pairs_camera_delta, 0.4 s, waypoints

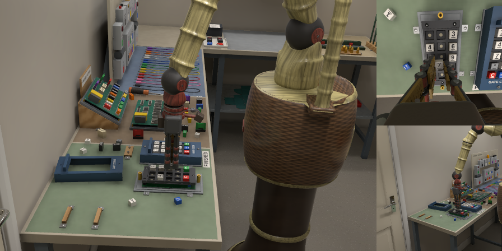R -54 115 1349, -5 89 46, 0 -46 89, 17. Base. Camera 797, 5 -89 -44

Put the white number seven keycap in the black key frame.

position x=-7 y=+25 z=-13 rotation rx=-0.6 ry=+0.5 rz=+0.1 grip=-10 | base forward=+0 left=-1 turn_left=+0.0
